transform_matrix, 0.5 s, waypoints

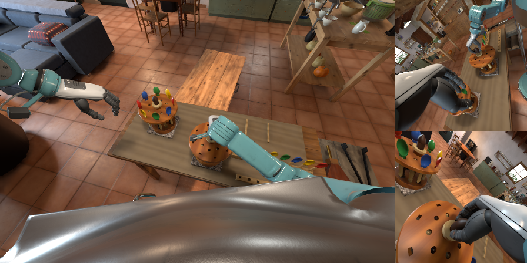R 387 -110 256, 0 0 -100, 98 -20 0, 26, tips 16 26 125, 22 65 125, 4 67 125. L 407 249 425, 0 0 -100, -39 92 0, 28, tips 15 -25 125, 22 -68 126, 4 -68 125. Base. Camera 87 -8 781, 52 -7 -85, -13 -99 0
right matrix: 0.197 0.980 0.003 0.387 0.980 -0.197 -0.001 -0.110 -0.001 0.003 -1.000 0.256; gripper: 0.026; thumb: 0.016 0.026 0.125; index: 0.022 0.065 0.125; middle: 0.004 0.067 0.125
left matrix: -0.921 -0.389 0.001 0.407 -0.389 0.921 -0.003 0.249 0.000 -0.003 -1.000 0.425; gripper: 0.028; thumb: 0.015 -0.025 0.125; index: 0.022 -0.068 0.126; middle: 0.004 -0.068 0.125
base: 0.000 0.000 0.000

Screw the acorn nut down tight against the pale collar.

right matrix: -0.757 0.653 0.000 0.385 0.653 0.757 0.000 -0.111 0.000 0.000 -1.000 0.256; gripper: 0.032; thumb: 0.015 0.023 0.124; index: 0.022 0.070 0.125; middle: 0.004 0.070 0.125
left matrix: -0.921 -0.389 0.001 0.407 -0.389 0.921 -0.002 0.249 0.000 -0.002 -1.000 0.425; thumb: 0.015 -0.024 0.125; index: 0.021 -0.068 0.126
